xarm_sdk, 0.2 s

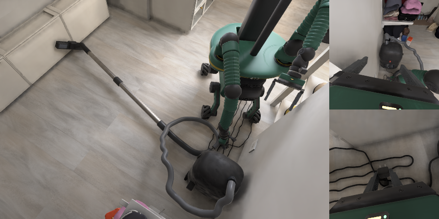R 504 -57 49, 17 32 -93, 90 -44 2, 35. L 468 21 669, 72 -31 -62, -50 -85 -16, 110. Base. Camera 1005 -552 1514, -47 0 -88, -8 100 4
right.set_servo_cartesian([504.3, -57.0, 48.8, 179.0, -21.3, 64.5])
right.set_gripper_position(270)
left.set_servo_cartesian([468.1, 21.3, 669.3, -165.7, -50.0, -41.7])
left.set_gripper_position(850)
base.move(0.0, 0.0, 0.0)

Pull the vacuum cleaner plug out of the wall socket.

right.set_servo_cartesian([501.1, -53.2, 40.7, 179.9, -21.9, 64.0])
right.set_gripper_position(0)
left.set_servo_cartesian([468.8, 21.1, 668.7, -165.7, -50.0, -41.8])
base.move(0.1, 0.0, 0.0)
